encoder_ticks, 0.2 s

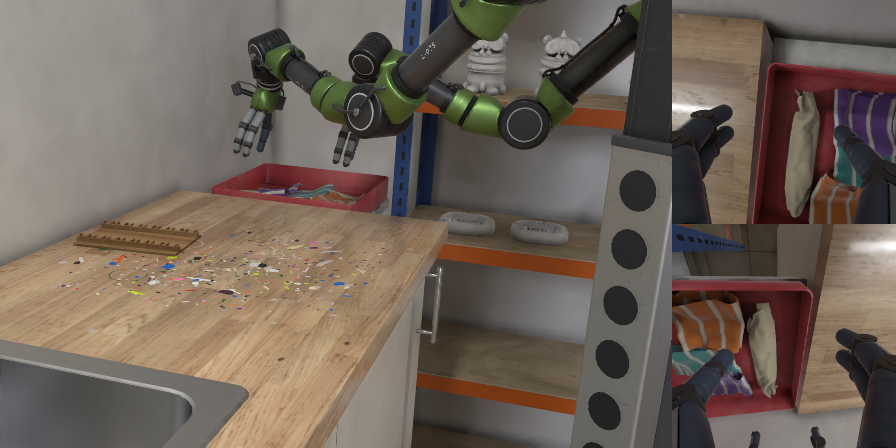R joints -41 36 80 -34 -99 -100, 589 155 1015, 8 22 -97, -70 71 10, 102, tips 0 -60 146, 12 59 147, -12 60 147. L joints 7 41 70 22 -82 119, 758 300 1015, 12 24 -96, 63 -76 -11, 101, tips 0 59 146, 12 -58 147, -12 -58 147. Torso joints 667. Base. Camera -786 1167 1330, 78 -56 -27, -57 -82 5
1585,2457,2954,1661,917,913,102,0,-60,146,12,59,147,-12,60,147,2132,2516,2848,2296,1110,3404,101,0,59,146,12,-58,147,-12,-58,147,667,0,0,2048

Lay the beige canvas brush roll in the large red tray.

1554,2452,3005,1638,883,884,126,0,-72,146,12,71,147,-12,72,147,2154,2445,3016,2303,1032,3455,126,0,75,145,12,-71,147,-12,-71,147,667,0,0,2048
